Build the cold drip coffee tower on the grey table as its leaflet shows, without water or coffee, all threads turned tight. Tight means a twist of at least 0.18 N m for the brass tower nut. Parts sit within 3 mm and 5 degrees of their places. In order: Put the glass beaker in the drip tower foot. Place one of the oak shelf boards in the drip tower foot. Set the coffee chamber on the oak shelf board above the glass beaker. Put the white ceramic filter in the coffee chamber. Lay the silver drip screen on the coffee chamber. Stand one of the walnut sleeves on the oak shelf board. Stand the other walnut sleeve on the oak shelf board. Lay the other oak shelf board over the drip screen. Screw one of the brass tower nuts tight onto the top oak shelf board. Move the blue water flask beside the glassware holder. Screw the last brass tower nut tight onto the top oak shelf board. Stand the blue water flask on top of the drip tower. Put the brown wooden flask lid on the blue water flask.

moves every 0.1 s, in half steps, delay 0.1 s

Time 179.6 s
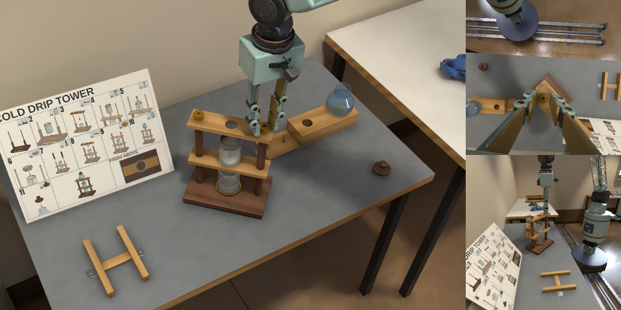C548 R524744499500600500409500458035e607594445

R500500500500540500500
R500500500500568500500
R500500500500582500500
R500500500500584500500
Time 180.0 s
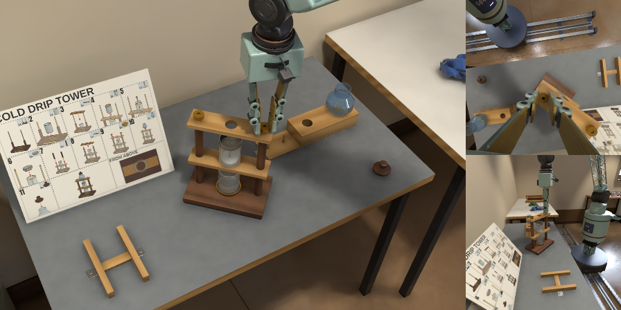C548 R524744499500600500401500485026e607594445

R500500500500584500500
R497500499500582500500
R497500499500582500500
R498500501501582502500
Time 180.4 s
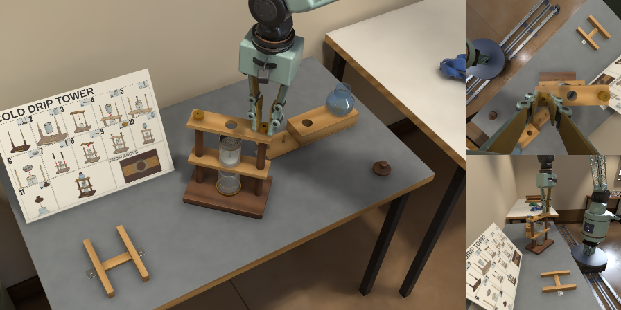C548 R524744499500600500411500546026e606594445

R498500501501582502500
R498500501501582502500
R498500501500582500500
R498500501500582500500
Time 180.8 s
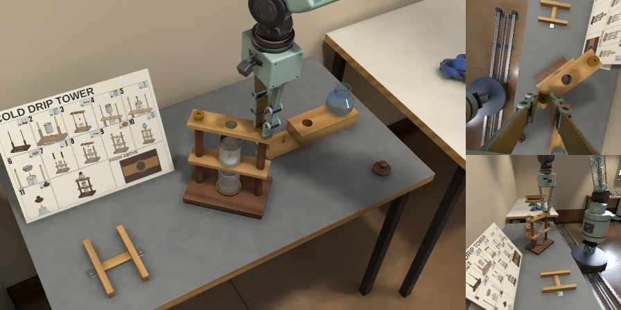C548 R524744499500600500455500589025e606594445

R498500501500582500500
R498500501501582502500
R498500501501584502500
R498500501501582502500
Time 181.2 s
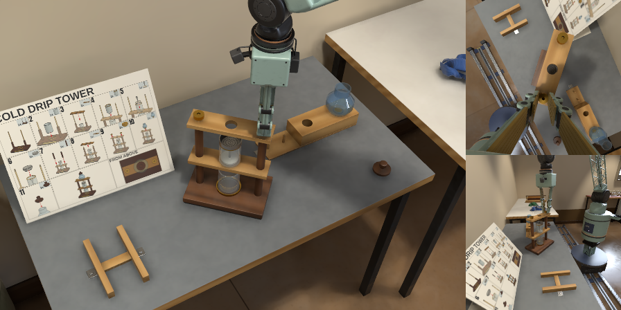C548 R524744499500600500516500599025e606594445

R498500501500582500500
R498500501500582500500
R498500501500582500500
R498500501501582502500
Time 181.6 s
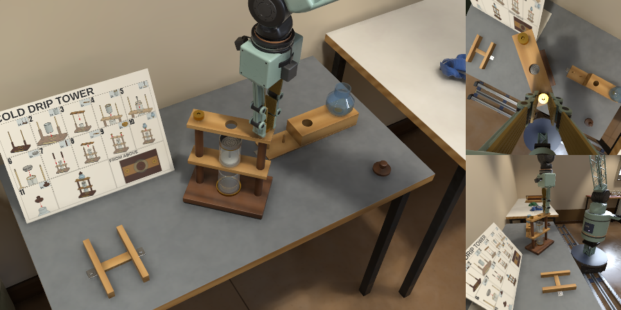C548 R524744499500600500571500571025e606594445

R498500501501582502500
R498500501500582500500
R498500501500582500500
R498500501500584500500
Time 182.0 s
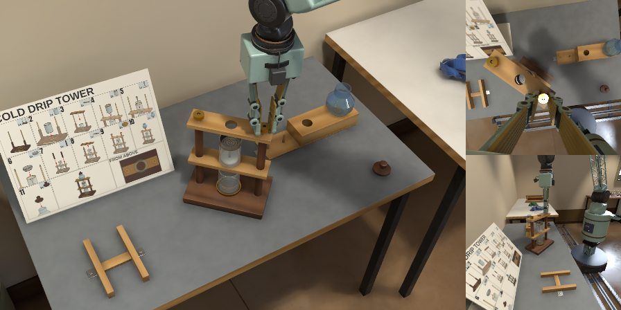C548 R524744499500600500599500516025e606594445

R498500501501584502500
R498500501501582502500
R498500501500582500500
R498500501500582500500
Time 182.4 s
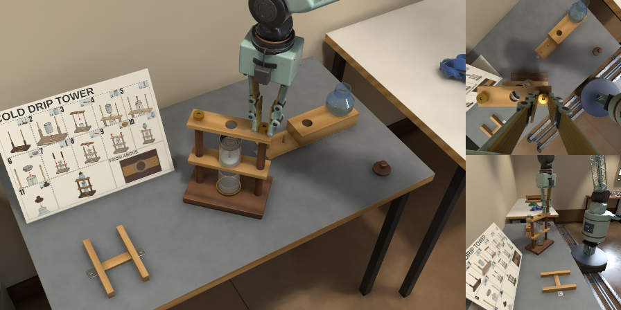C548 R524744499500600500589500455025e606594445

R498500501501582502500
R498500501501582502500
R498500501500582500500
R498500501500582500500
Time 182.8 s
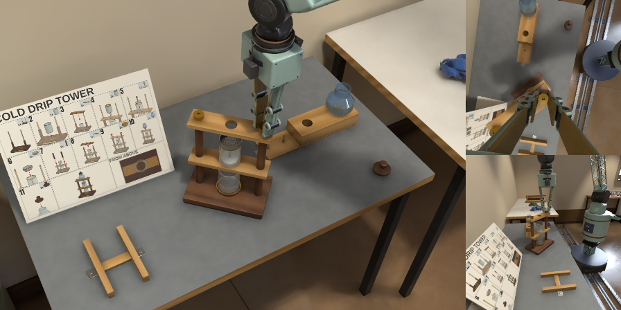C548 R524744499500600500546500411025e606594445

R498500501501582502500
R498500501501584502500
R498500501501578502500
R498500501500548500500
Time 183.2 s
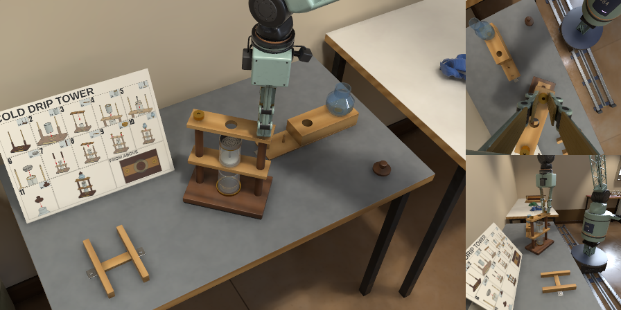C548 R524744499500600500486500401025e606594445

hold
hold
hold
R498500501501496502510
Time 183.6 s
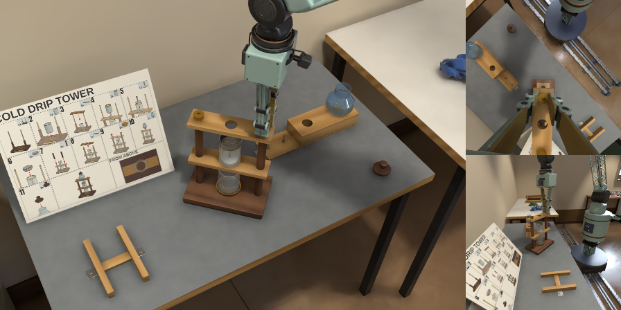C548 R524744499500600500465500406025e606594446

R498500501501486502500
R498500501500458500500
R500500500500432500500
R502500499500420500500
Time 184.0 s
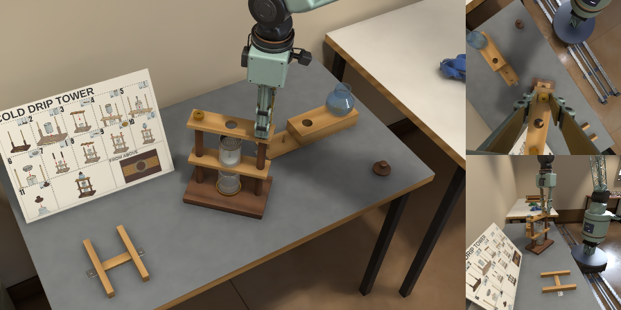C548 R524744499500600500485500401035e606594446

R500498500500416500500
R500500500500416500500
R500500500500418500500
R500500500500418500500
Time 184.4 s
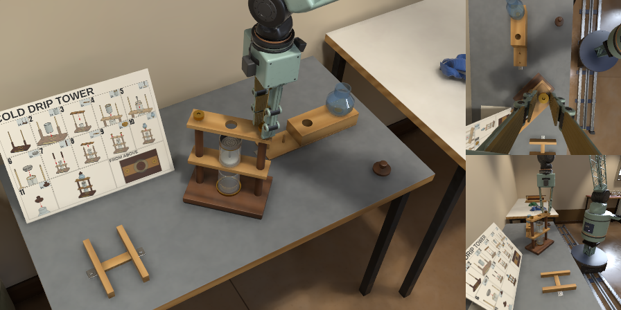C548 R524744499500600500546500411035e606594445

R500500500500418500500
R500500500500418500500
R500500500500418500500
R500500500500418500500
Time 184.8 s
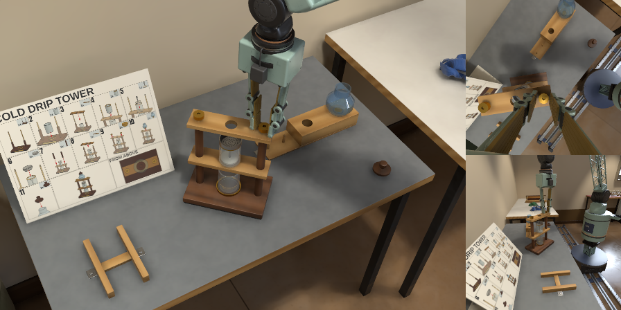C548 R524744499500600500589500455035e606594445

R500500500500418500500
R500500500500418500500
R500500500500418500500
R500500500500418500500
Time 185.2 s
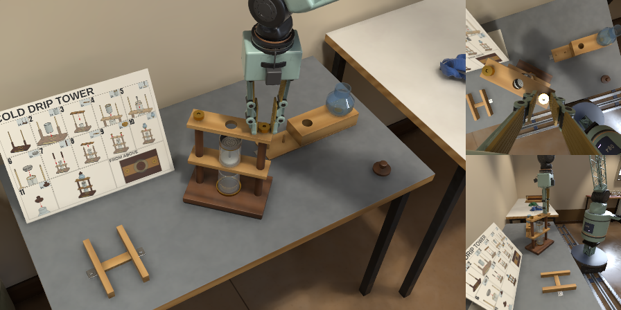C548 R524744499500600500599500516035e606594445

R500500500500418500500
R500500500500418500500
R500500500500418500500
R500500500500418500500
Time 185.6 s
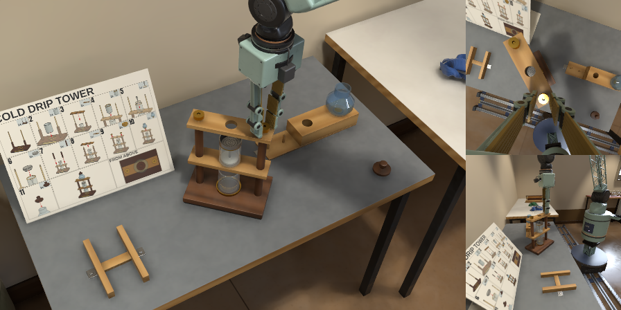C548 R524744499500600500571500571035e606594445

R500500500500418500500
R500500500500418500500
R500500500500418500500
R500500500500418500500
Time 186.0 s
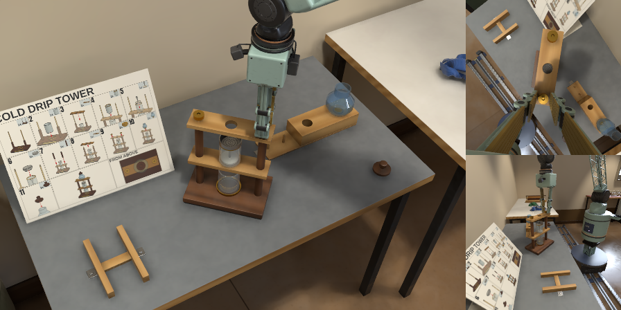C548 R524744499500600500516500599035e606594445

R500500500500418500500
R500500500500418500500
R500500500500418500500
R500500500500418500500
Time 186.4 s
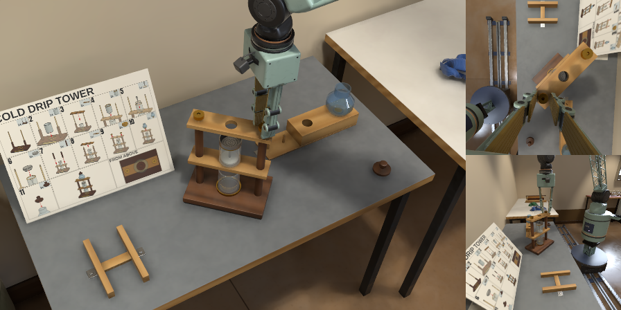C548 R524744499500600500455500589035e606594445

R500500500500418500500
R500500500500418500500
R500500500501418502500
R500500500501418502500
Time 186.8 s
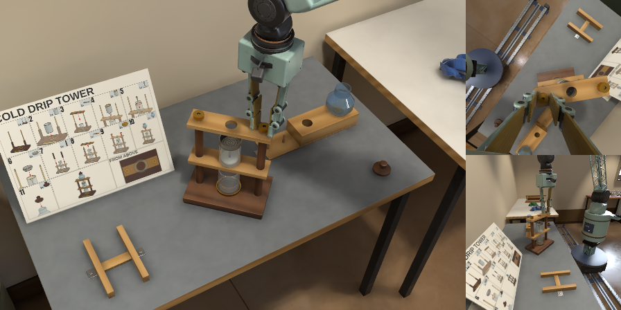C548 R524744499500600500412500547035e606594445

R500500500500418500500
R500500500499418498500
R500500500500418500500
R500500500500424500500
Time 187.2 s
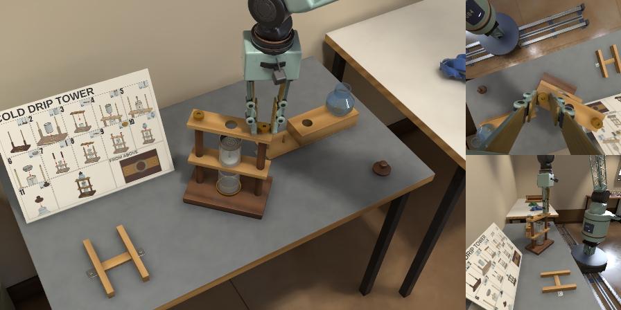C548 R524744499500600500401500486035e606594445

R500500500500454500500
R500502500500484500500
hold
hold
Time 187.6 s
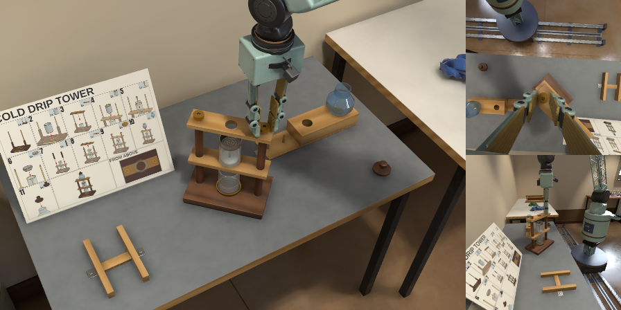C548 R524744499500600500409500458035e606594445

R500500500500506500486
R500500500500514500500
R500500500500540500500
R500500500500568500500
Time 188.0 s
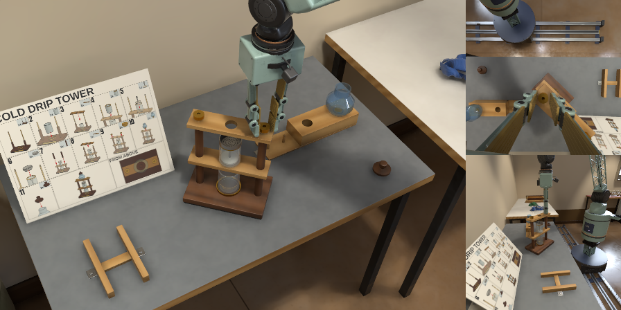C548 R524744499500600500406500466032e606594445

R500500500500580500500
R500500500500582500500
R498500501500582500495
R498500501500582500500
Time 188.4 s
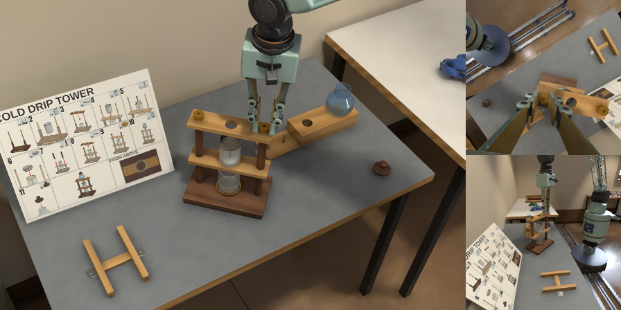C548 R524744499500600500403500525026e606594445

R498498501500582500500
R498498501501582502500
R498498501501584502500
R498498501500582500500
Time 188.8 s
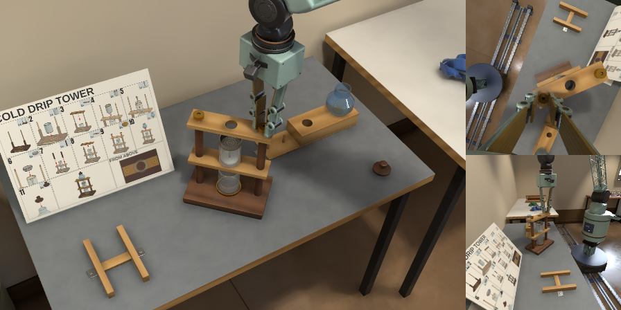C548 R525744499500600500436500577026e606594445

R498498501500582500500
R498498501500582500500
R498498501501582502500
R498498501501582502500
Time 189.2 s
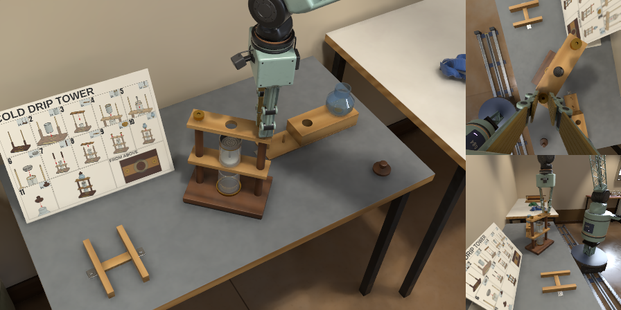C548 R525744499500600500493500600026e606594445

R498498501500584500500
R498498501500582500500
R498498501500582500500
R498498501501582502500
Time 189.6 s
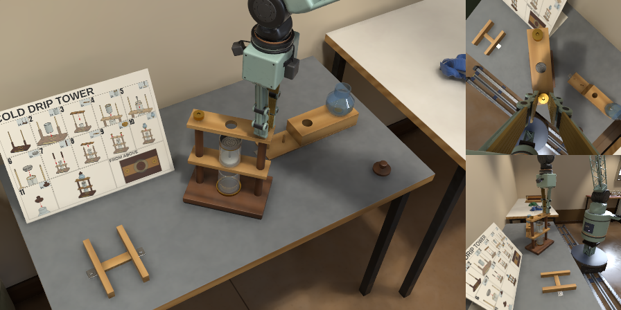C548 R525744499500600500552500585026e606594445

R498498501501584502500
R498498501501584502500
R498498501500582500500
R498498501500582500500
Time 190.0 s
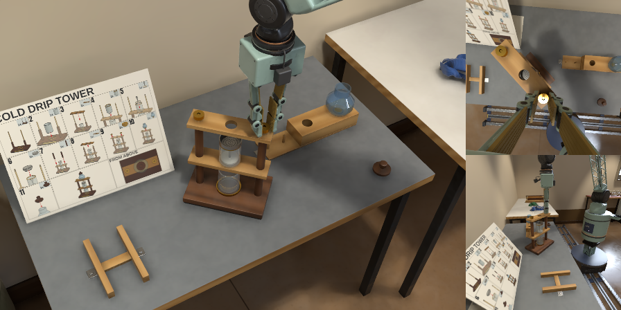C548 R524744499500600500593500538026e606594445

R499498503500582500500
R499498503500582500500
R499498503501582502500
R498498501501582502500
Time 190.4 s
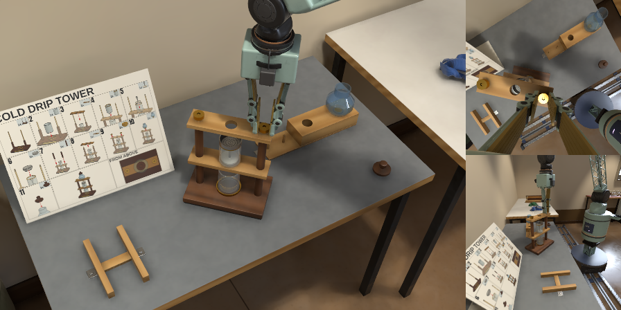C548 R524744499500600500597500477026e606594446

R498498501500582500500
R499498503500582500500
R499498503500582500500
R499498503500582500500
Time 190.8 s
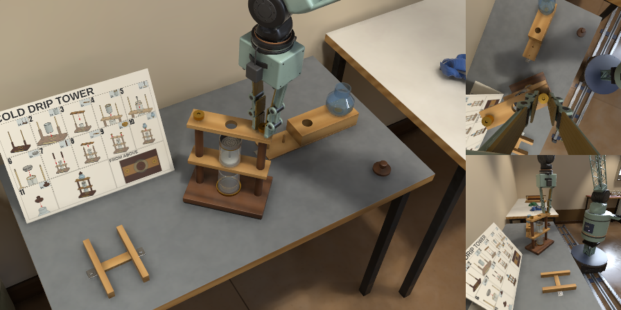C548 R524744499500600500565500424026e606594446

R498498501501582502500
R498498501501582502500
R498498501500582500500
R499498503500584500500
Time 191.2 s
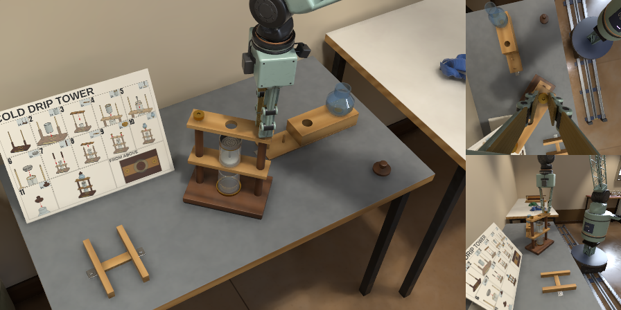C548 R524744499500600500509500400026e606594445

R501498502500578500500
R500498500501548502500
R500498500500516500500
hold
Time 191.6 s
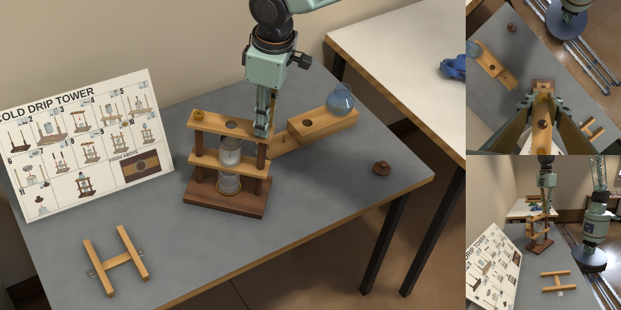C548 R524744499500600500465500406026e606594445

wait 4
R500496500
hold
hold
R500496500500496500510
R500496500500488500509
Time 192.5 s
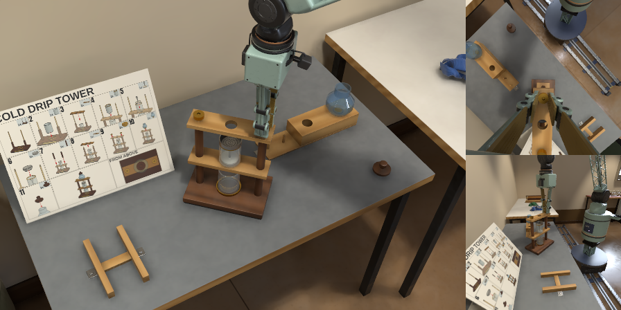C548 R524745499500600500465500406026e606594446

R500496500500460500500
R500496500500432500500
R500498500500420500500
R500502500500418500500
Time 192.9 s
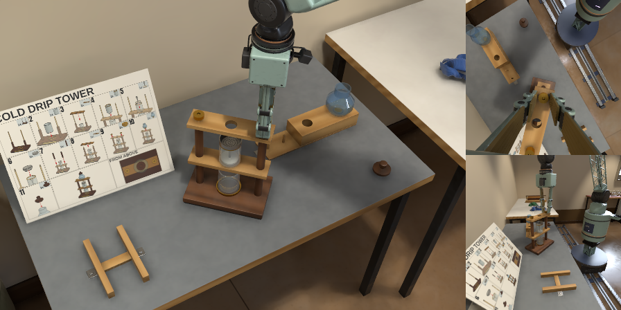C548 R524744499500600500493500400035e606594445

R500502500500416500500
R500500500500416500500
R500500500500418500500
R500500500500420500500
